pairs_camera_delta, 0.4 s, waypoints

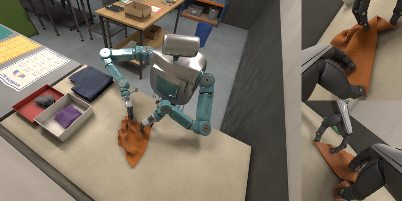R -140 105 982, 5 91 40, 24 38 -89, 50, tips 15 14 124, 21 79 126, 4 80 126. L -26 183 950, -8 61 78, 87 -34 36, 46, tips 15 -17 124, 21 -77 125, 4 -77 125. Base. Camera 1684, 7 -61 -79

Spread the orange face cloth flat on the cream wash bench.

R: position x=+0 y=+4 z=+2 thumb thumb_x=+0 thumb_y=+0 thumb_z=+0 index index_x=+0 index_y=+0 index_z=+0 middle middle_x=+0 middle_y=+0 middle_z=+0 | L: position x=+0 y=+2 z=+3 rotation rx=-0.3 ry=+0.0 rz=+0.6 grip=+1 thumb thumb_x=+0 thumb_y=+0 thumb_z=+0 index index_x=+0 index_y=+0 index_z=+0 middle middle_x=+0 middle_y=+0 middle_z=+0 | base forward=+0 left=-1 turn_left=+0.0
